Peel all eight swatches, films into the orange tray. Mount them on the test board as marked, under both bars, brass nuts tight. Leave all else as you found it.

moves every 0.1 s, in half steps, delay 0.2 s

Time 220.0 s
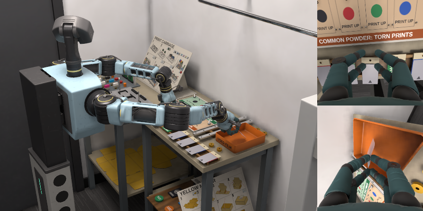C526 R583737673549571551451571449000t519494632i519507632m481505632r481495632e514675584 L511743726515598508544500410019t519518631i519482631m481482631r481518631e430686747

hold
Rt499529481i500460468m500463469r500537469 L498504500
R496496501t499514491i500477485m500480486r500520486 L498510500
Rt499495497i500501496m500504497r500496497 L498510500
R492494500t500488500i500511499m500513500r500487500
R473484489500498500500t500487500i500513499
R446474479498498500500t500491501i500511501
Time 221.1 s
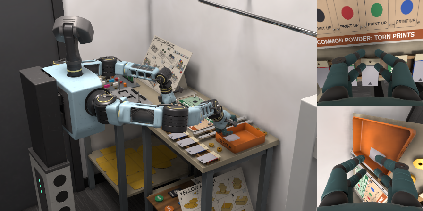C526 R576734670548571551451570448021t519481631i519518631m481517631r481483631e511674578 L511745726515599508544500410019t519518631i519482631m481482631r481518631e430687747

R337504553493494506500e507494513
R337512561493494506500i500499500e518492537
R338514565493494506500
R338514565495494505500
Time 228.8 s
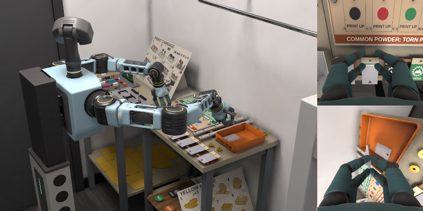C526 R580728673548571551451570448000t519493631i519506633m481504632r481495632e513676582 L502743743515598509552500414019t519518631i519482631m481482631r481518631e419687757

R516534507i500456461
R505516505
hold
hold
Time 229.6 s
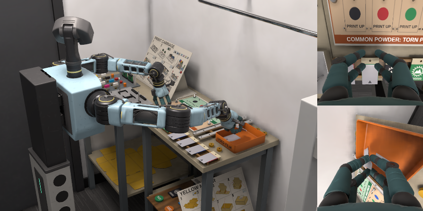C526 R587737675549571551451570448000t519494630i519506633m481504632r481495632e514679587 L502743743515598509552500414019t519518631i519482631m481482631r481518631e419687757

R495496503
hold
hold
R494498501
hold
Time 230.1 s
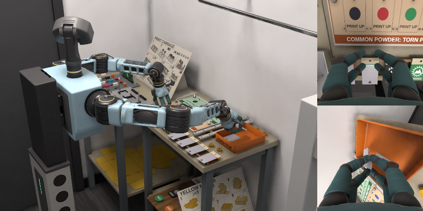C526 R586737675549571551451570448000t519494630i519506633m481504632r481495632e514679587 L502743743515598509552500414019t519518631i519482631m481482631r481518631e419687757

hold
hold
Rt500526483i500458464m500460466r500539467 L498506498
Rt500513492i500474481m500477483r500523483 L498510498
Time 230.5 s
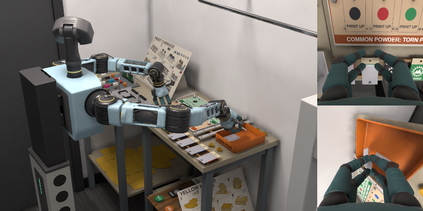C526 R586737675549571551451570449000t519494630i519506633m481504632r481495632e514679587 L502743743515598509552500414019t519518631i519482631m481482631r481518631e419687757

R498496498t500496499i500500495m500502496r500499496
R493494497t500488501i500511498m500513499r500487499 L496506501
R473484487t500486502i500512498m500513500 L496502501
R444474479498498500500
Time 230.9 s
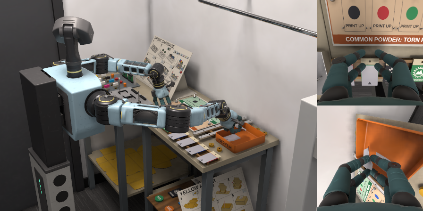C526 R586737675549571551451570449002t518490629i519508631m481508630r481492630e514679587 L502745743515598509552500414019t519518631i519482631m481482631r481518631e419687757

R404466479496496503500t500497500i500505500
R371464488497494505500
R350474515495494505500t500501500
R341490542495494505500
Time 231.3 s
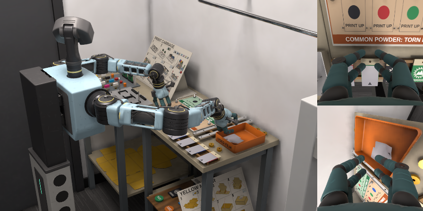C526 R574732672547572551452570447021t518481631i519518631m481518631r481482631e511677578 L502745743515598509552500414019t519518631i519482631m481482631r481518631e419688757

R340504564495494505500e508492521
R340510575495492505500
R340512577495492505500
R340512577495492505500
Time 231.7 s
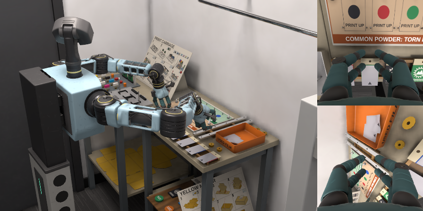C526 R548731680544574551452567444021t518482631i519519631m481518631r481482631e511676577 L502745743515598509552500414019t519518631i519482631m481482631r481518631e419688757

R340512577495492505500
R341514578495494505500
R345514580495494505500
R348518583495494505500
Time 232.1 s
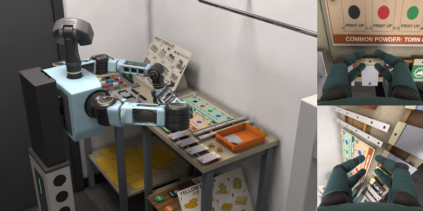C526 R525733690541576550452565440021t518482631i519519631m481518631r481482631e514676587 L502745743515598509552500414019t519518631i519482631m481482631r481518631e419688757

R353524588495492505500
R357532596495492505500
R367540604495492505500
R375546606
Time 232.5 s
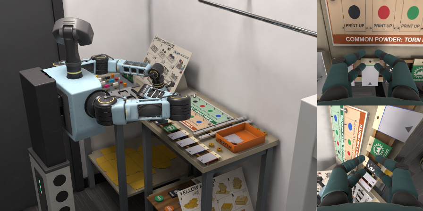C526 R498737706537579549453561436021t518482631i519519631m481518631r481482631e516679615 L502745743515598509552500414019t519518631i519482631m481482631r481518631e419688757

R389546603496494503500
R403544592498494502500
R425536573498494502500
R448526552
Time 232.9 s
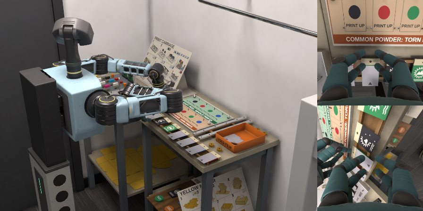C526 R478745723534581547454558433021t518482631i519519631m481518631r481482631e507685639 L502745743515598509552500414019t519518631i519482631m481482631r481518631e419688757

R471514529
R486506513500498502500
R496502503
hold
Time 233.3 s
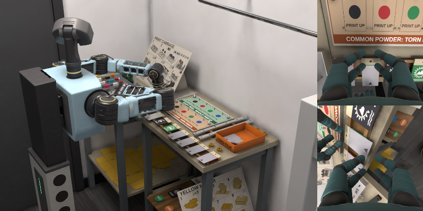C526 R472749730533582547454558432021t518482631i519519631m481518631r481482631e502687647 L501745743515598509552500414019t519518631i519482631m481482631r481518631e419688757

hold
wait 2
R501498496 L500498498
R503500495 L501498496
R503500495
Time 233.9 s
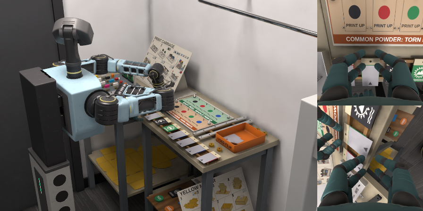C526 R471749730532582547454557432021t518482631i519519631m481518631r481482631e502687647 L502745743515598509552500414019t519518631i519482631m481482631r481518631e419688757

hold
hold
hold
R508504507e496496503 L498506498e503496495
R515510513 L498516498
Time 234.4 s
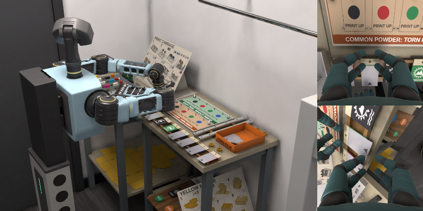C526 R472749730532582547454557432021t518482631i519519631m481518631r481482631e502687647 L502745743515598509552500414019t519518631i519482631m481482631r481518631e419688757

R520512518 L498522498
R520510516 L500524498
R519504514 L500516498
R519500510
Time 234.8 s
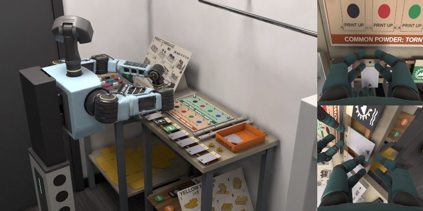C526 R474751732532582547454557432021t518482631i519519631m481518631r481482631e501687647 L502748743515598509552500414019t519518631i519482631m481482631r481518631e419688756

R514500507
Lm500501501
hold
Lr500500501
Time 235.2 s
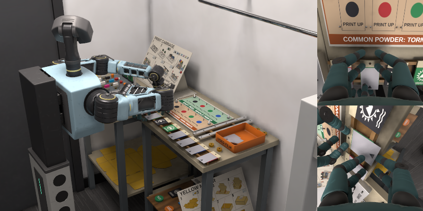C526 R477751734532582547454557432021t518482631i519519631m481518631r481482631e501687647 L502748743515598509552500414019t519518631i519482631m481481630r481518631e419688756

R500498498
Lm500501501
Rt500505500i500496500m500495500r500505500
R502498498 L498508498m500502501
R501496496t500505500i500496500m500495500
Rt500505500i500496500m500495500r500505500
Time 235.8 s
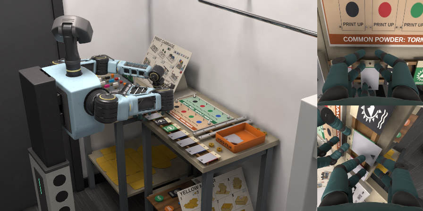C526 R477751734532582547454557432015t518485631i519516631m481515631r481485631e502687647 L502748743515599509552500414019t519518631i519482631m481481631r481518631e419688756

R501496494t500505500i500496500m500495500r500505500
R501496494t500505500i500496500m500495500r500505500
R501496494t500505500i500496500m500495500r500505500
Rt500505500i500496500m500495500r500505500
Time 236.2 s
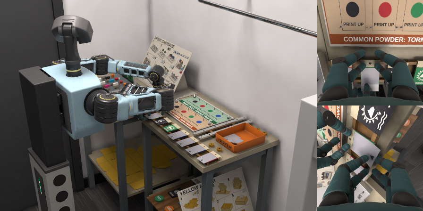C526 R477750734532582547454557432005t518491631i519512631m481510631r481490631e502687646 L502748743515599509552500414019t519518631i519482631m481482631r481518631e419688756

R499496494t500505500i500496500m500495500r500505500
R501496494t500505500i500496500m500495500r500505500 Lm500502500
R503492495t500506500i500495500m500494500r500506500 Lr500499500
R506484499t500502499i500494499m500493499r500507499
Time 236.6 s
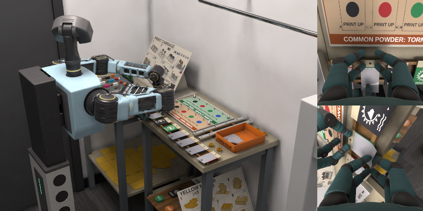C526 R477750733532582547454557432000t518494632i519510631m481507632r481493632e502687646 L502748743515599509552500414019t519518631i519482631m481482631r481518631e419688756

R509476502i500492499
R511472504t500502498i500491498r500506498 Lm500501500
R509466502i500491499
R506460501t500510495i500488494m500485493r500515493
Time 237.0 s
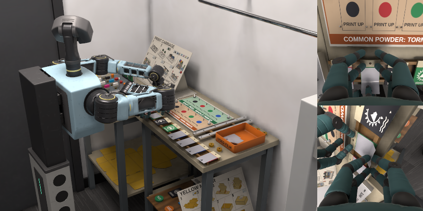C526 R479747733532582547454557432000t518493633i519508633m481506634r481494633e503685646 L502748743515599509552500414019t519518631i519482631m481482631r481518631e419688756

R501454496t500522488i500472482m500469480r500530480 Lr500499499
R498450490t500531479i500460467m500458465r500542465
R501442473502502500500t500533477i500458463m500456460r500544461 L498498500m500502500
R507438447504504497500i500458464m500456461 L496480501r500499500
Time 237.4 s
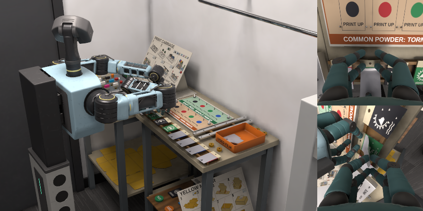C526 R479741733532582547454557432000t518493632i519507633m481505633r481495633e504683645 L502748743515599509552500414019t519518631i519482631m481482631r481518631e419688756

R529442416505506497500r500543462 L489470517
R556448388505506497500t501532478i500458464 L474466540m500499500r500500501
R586460376505508495500 L462478561500502500500
R609470379503508495500 L454488573r500501500
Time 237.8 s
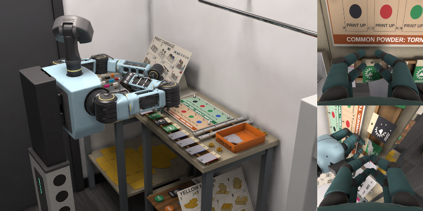C526 R483730722534580549454560435000t518494632i519507632m481505633r481496633e510677635 L500745745515598509552500414019t519518631i519482631m481484631r481517631e417687758

R626478390503508495500 L459496568m500499500
R639482401503508495500 L466498554
R647484410503508495500 L477498536
R649484413505508495500e488492368
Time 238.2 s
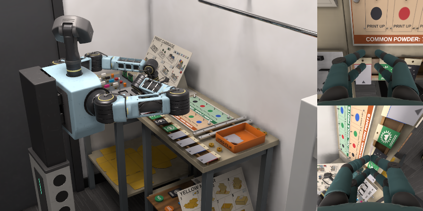C526 R503726704538578550453563438000t518494632i519507632m481505633r481496633e517675609 L493744757515598508551499414019t519518631i519482631m481482631r481518631e409686763

R650484415505508495500
R650484415505508495500 L496500501
R650484417505508495500
R650484417505508495500
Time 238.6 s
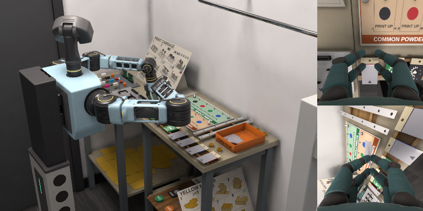C526 R528723691542576551452565442000t518494631i519507632m481505633r481496633e515674588 L492743759515599508551499414019t519518631i519482631m481482631r481518631e407686764

R650486417505508493500
R650488417505508493500
R646500426505508493500
R637520443505506495500
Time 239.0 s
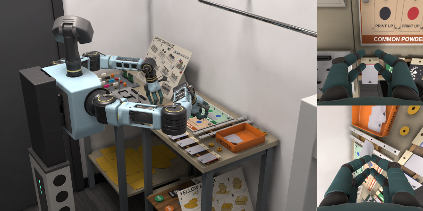C526 R551721680545573551451568445000t518494631i519508632m481505633r481496633e511675578 L492744759515599508551500414019t519518631i519482631m481482631r481518631e407686764

R619546463504506497500
R599568485e518514537
R576574500502502498500
R553566507
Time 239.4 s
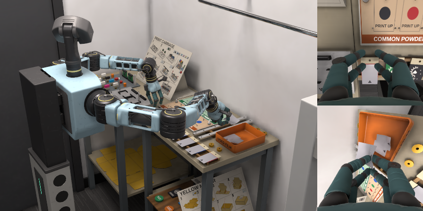C526 R573725671548572551451570448000t518495631i519508632m481505633r481496633e510677575 L492743759515598509551500414019t519518631i519482631m481482631r481518631e407686764

R530546508t501529480
R511528506
hold
hold
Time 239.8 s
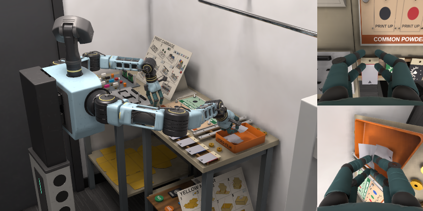C526 R583736672548571551451571449000t518497630i519509633m481505633r481496633e513680582 L492744759515599508551500414019t519518631i519482631m481482631r481518631e407686764

hold
Rt500528481
hold
R498498500
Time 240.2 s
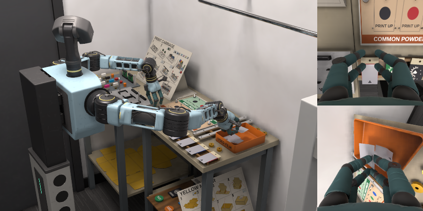C526 R583737672549571551451571449000t518497630i519509633m481505633r481496633e513680582 L492744759515599509551500414019t519518631i519482631m481482631r481518631e407686764

hold
L496498501
hold
hold
L498500500
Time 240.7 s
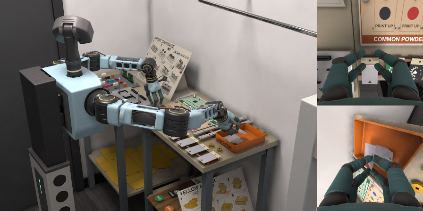C526 R583737672549571551451571449000t518497630i519509633m481505633r481496633e513680582 L492744759515599509551500414019t519518631i519482631m481482631r481518631e407686764

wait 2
Rt501527481i500456464m500457462r500542463 L498504500
Rt501519488i500465475m500467475r500533475 L498510500
R496496499t501500497i500488491m500491492r500508492
R491494498t501487501i500506498m500511498r500489498
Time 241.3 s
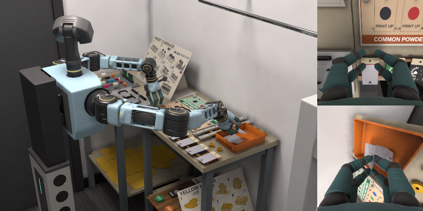C526 R583737672549571551451571449000t518497630i519509633m481505633r481495633e513680582 L492744759515599508551500414019t519518631i519482631m481482631r481518631e407686764

R473484489t500484502i500509498m500513499r500487499
R447474481498498500500t500484502i500511499
R406466483496496503500t500494501i500507501
R373464498495494503500i500502500
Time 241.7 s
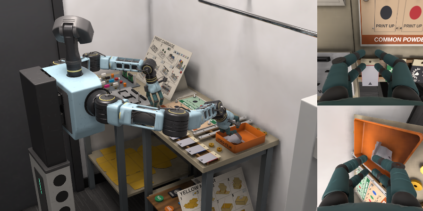C526 R580735671549571551451571449018t518482631i519516631m481515631r481485631e512679579 L492745759515599508551500414019t519518631i519482631m481482631r481518631e407687763

R353474531495494503500t500502500
R349488560495494505500
R350502585495494505500e524494544
R353508596495494505500
